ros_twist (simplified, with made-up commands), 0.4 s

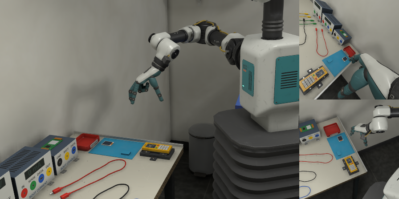R 373 -291 1055, -1 11 -99, 99 -16 -3, 96, tips 15 -12 123, 24 105 124, 6 106 125, -10 40 67, -21 39 59. Base. Camera 588 1026 1545, -16 -93 -34, -98 19 -5

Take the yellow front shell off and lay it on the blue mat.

twist: {linear: {x: 0.019, y: 0.025, z: -0.045}, angular: {x: 0.47, y: 0.11, z: -0.72}}
gripper: {position: 0.096}
thumb: {thumb_x: 0.000, thumb_y: 0.000, thumb_z: 0.000}
index: {index_x: 0.000, index_y: 0.000, index_z: 0.000}
middle: {middle_x: 0.000, middle_y: 0.000, middle_z: 0.000}
ring: {ring_x: 0.000, ring_y: 0.000, ring_z: 0.000}
little: {little_x: 0.000, little_y: 0.000, little_z: 0.000}
cmd_vel: {linear: {x: 0.000, y: 0.000}, angular: {z: 0.000}}
